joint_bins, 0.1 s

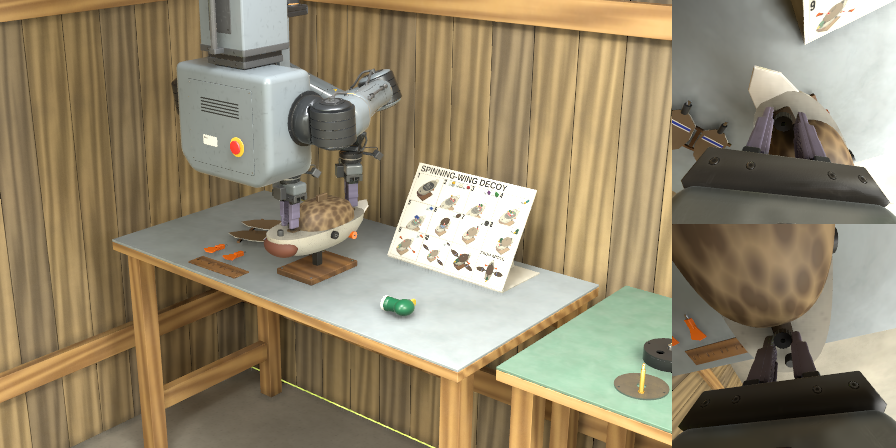R joints 94 -16 -111 103 -68 -1 32, 258 120 978, -1 0 -100, -8 -100 0, 24. L joints 99 18 -123 88 -60 9 -56, 515 115 979, 0 0 -100, -59 -81 0, 31. Torso joints 761. Base. Camera -1676 -1798 1941, 70 63 -34, 67 -75 -1

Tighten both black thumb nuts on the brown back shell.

126 128 127 127 128 127 148 0 127 127 127 127 129 128 128 85 131 128 128 128
